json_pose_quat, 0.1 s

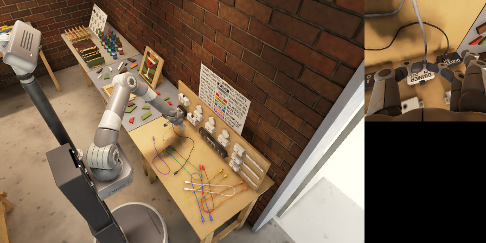R 683 286 958, 48 26 -84, 4 95 31, 5, tips 0 -17 158, 30 95 176, 0 12 161, -30 95 176. Base. Camera 19 -713 2280, 38 56 -74, 83 -56 0
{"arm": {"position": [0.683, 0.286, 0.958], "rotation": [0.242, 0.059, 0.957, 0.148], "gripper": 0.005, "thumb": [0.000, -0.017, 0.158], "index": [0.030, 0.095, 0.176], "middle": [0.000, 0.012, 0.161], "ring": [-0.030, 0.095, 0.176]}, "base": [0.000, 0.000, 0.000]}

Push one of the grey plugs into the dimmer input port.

{"arm": {"position": [0.704, 0.291, 0.936], "rotation": [0.234, 0.042, 0.957, 0.168], "gripper": 0.000, "thumb": [0.000, 0.000, 0.147], "index": [0.030, 0.094, 0.176], "middle": [0.000, -0.014, 0.143], "ring": [-0.030, 0.094, 0.176]}}
